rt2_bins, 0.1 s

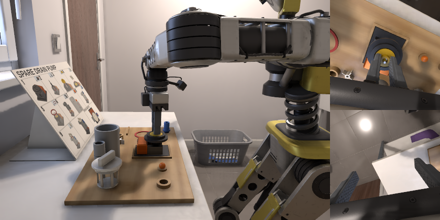R 298 -358 1060, 0 0 -100, 0 100 0, 110. L 411 85 889, 0 0 -100, -32 95 0, 17. Base. Camera 326 761 1130, 8 -96 -26, -100 -9 2

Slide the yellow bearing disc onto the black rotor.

0 128 128 128 128 128 128 0 128 128 128 128 128 128 181 128 128 128
